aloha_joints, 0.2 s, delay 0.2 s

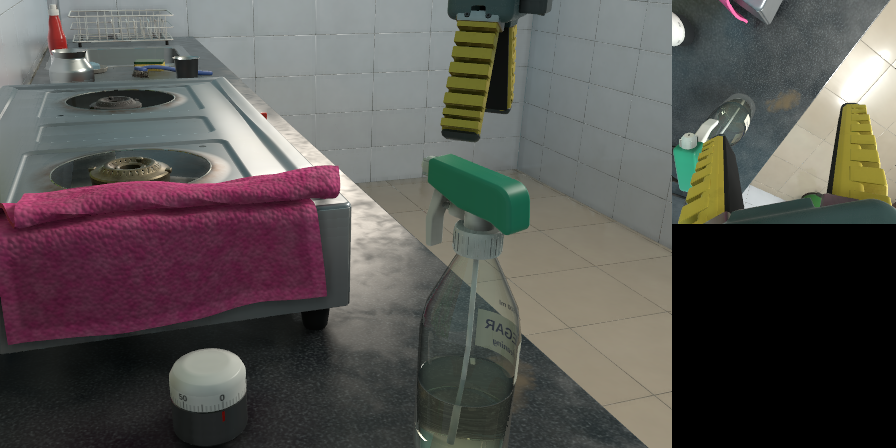R joints -51 -26 91 51 0 -115 49, 279 245 238, 1 0 -100, 4 -100 0, 92. Torso joints 396. Base. Camera 124 834 375, 41 -84 -36, -89 -45 1
[-0.887, -0.458, 1.580, 0.892, -0.004, -2.004, 0.847, 1.00, 0.396, 0.000, 0.000, 0.000]

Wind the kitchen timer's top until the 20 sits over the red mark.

[-0.833, -0.079, 1.433, 0.669, 0.010, -1.929, 0.398, 0.91, 0.396, 0.000, 0.000, 0.000]
